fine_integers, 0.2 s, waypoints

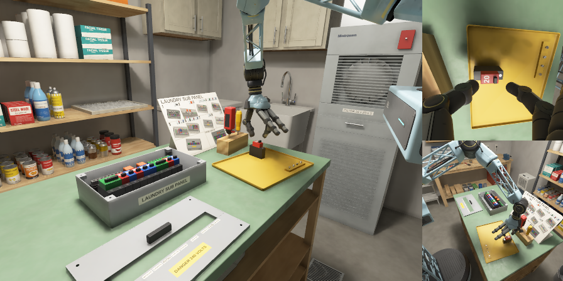R 596 -406 122, -17 4 -98, -93 33 17, 50, tips 0 -38 176, 30 125 157, 0 36 178, -30 124 157. Camera 252 626 424, 47 -82 -31, -86 -50 1
59558,-40586,12153,17460,-24643,-2032,5008,0,-3783,17576,3034,12469,15705,0,3555,17803,-3034,12450,15723

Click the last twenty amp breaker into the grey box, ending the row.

59566,-40590,10838,17479,-24632,-2020,5011,0,-3775,17585,3034,12464,15716,0,3517,17740,-3034,12471,15720
